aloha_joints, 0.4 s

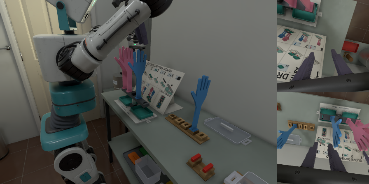R joints 135 33 -84 103 -64 103 -105, 391 -115 452, 35 1 -94, 0 100 1, 32. L joints 110 33 -101 68 -75 96 -124, 564 240 259, 0 0 -100, -37 93 0, 54. Torso joints 389. Base. Camera -17 -749 497, 48 79 -39, 86 -51 2
[1.917, 0.570, -1.769, 1.188, -1.303, 1.672, -2.164, 0.42, 2.360, 0.573, -1.462, 1.800, -1.125, 1.798, -1.835, 0.25, 0.389, 0.000, 0.000, 0.000]

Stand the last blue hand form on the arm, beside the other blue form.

[1.917, 0.571, -1.770, 1.189, -1.303, 1.671, -2.163, 0.42, 2.312, 0.840, -1.581, 1.840, -1.243, 1.758, -2.105, 0.25, 0.390, 0.000, 0.000, 0.000]
